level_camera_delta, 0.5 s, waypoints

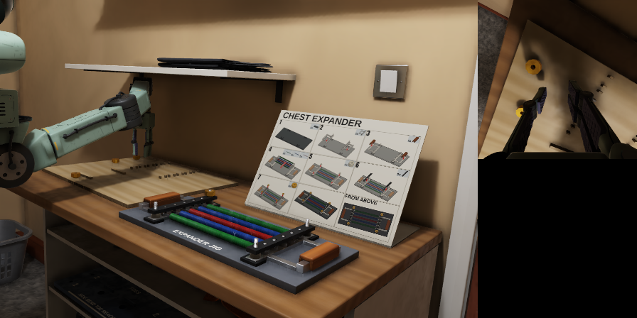R -358 298 1639, -1 100 -1, 96 0 -27, 39. Base. Camera 354, 1 19 98, 100 -5 0

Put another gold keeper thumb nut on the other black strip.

R490501535501492499500 B500500500
